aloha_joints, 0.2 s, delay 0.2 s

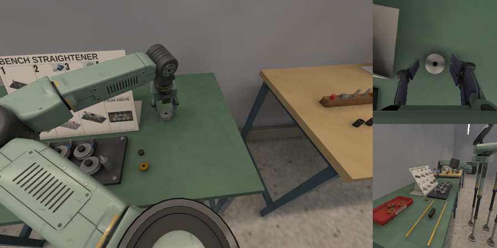R joints -62 107 84 117 90 81 -68, 724 22 58, 31 5 -95, 18 -98 0, 68. Torso joints 619. Base. Head -7 49. Camera 234 -9 496, 66 -8 -75, -12 -99 0
[-1.087, 1.859, 1.458, 2.051, 1.563, 1.406, -1.181, 0.57, 0.619, 0.000, 0.000, 0.000, -0.120, 0.849]

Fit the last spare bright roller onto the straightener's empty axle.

[-0.963, 1.830, 1.502, 1.791, 1.318, 1.574, -1.014, 0.57, 0.619, 0.000, 0.000, 0.000, -0.121, 0.848]
